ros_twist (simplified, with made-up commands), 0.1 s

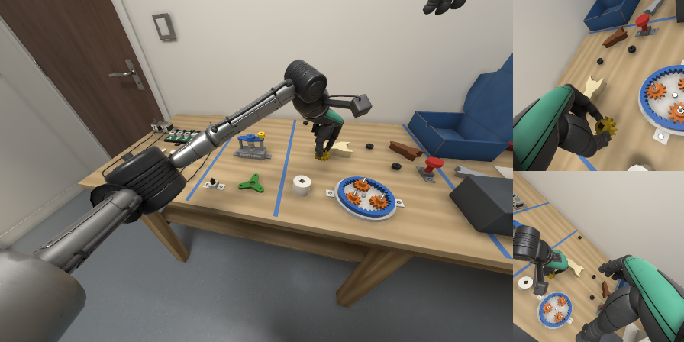R 520 -142 388, 0 1 -100, 99 16 1, 96, tips 15 -12 123, 21 106 124, 4 106 125, -13 107 122, -28 104 102. L 631 -42 102, 0 1 -100, -81 58 0, 9, tips 16 -30 124, 15 -63 125, 7 -44 66, -9 -40 58, -21 -40 53. Base. Camera 205 24 384, 72 23 -66, 25 -97 -7

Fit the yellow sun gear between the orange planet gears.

right_twist: {linear: {x: 0.000, y: 0.000, z: 0.000}, angular: {x: 0.00, y: 0.00, z: 0.00}}
right_gripper: {position: 0.096}
right_thumb: {thumb_x: 0.000, thumb_y: 0.000, thumb_z: 0.000}
right_index: {index_x: 0.000, index_y: 0.000, index_z: 0.000}
right_middle: {middle_x: 0.000, middle_y: 0.000, middle_z: 0.000}
right_ring: {ring_x: 0.000, ring_y: 0.000, ring_z: 0.000}
right_little: {little_x: 0.000, little_y: 0.000, little_z: 0.000}
left_twist: {linear: {x: -0.117, y: -0.194, z: 0.022}, angular: {x: 0.00, y: 0.00, z: 0.20}}
left_gripper: {position: 0.000}
left_thumb: {thumb_x: 0.000, thumb_y: 0.000, thumb_z: 0.000}
left_index: {index_x: 0.000, index_y: 0.000, index_z: 0.000}
left_middle: {middle_x: 0.001, middle_y: -0.005, middle_z: -0.014}
left_ring: {ring_x: 0.000, ring_y: 0.000, ring_z: 0.000}
left_little: {little_x: -0.004, little_y: -0.007, little_z: -0.011}
cmd_vel: {linear: {x: 0.000, y: 0.000}, angular: {z: 0.00}}
